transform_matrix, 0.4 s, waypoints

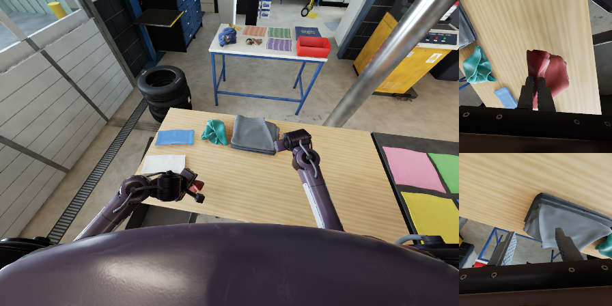R 543 -258 1034, 49 -14 -86, -14 96 -23, 60. L 362 160 1023, 42 -8 -91, -74 54 -39, 6. Base. Head 0 58. Camera 123 0 1641, 53 0 -85, 0 -100 0
right matrix: -0.858 -0.145 0.492 0.543 -0.240 0.961 -0.136 -0.258 -0.453 -0.234 -0.860 1.034; gripper: 0.060
left matrix: -0.523 -0.744 0.415 0.362 -0.835 0.544 -0.077 0.160 -0.169 -0.387 -0.906 1.023; gripper: 0.006
base: 0.000 0.000 0.000
head: 0.001 1.011

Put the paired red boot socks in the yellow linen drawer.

right matrix: -0.858 -0.144 0.493 0.543 -0.240 0.961 -0.136 -0.257 -0.454 -0.235 -0.859 1.035
left matrix: -0.527 -0.748 0.403 0.252 -0.834 0.547 -0.075 0.274 -0.164 -0.376 -0.912 1.006
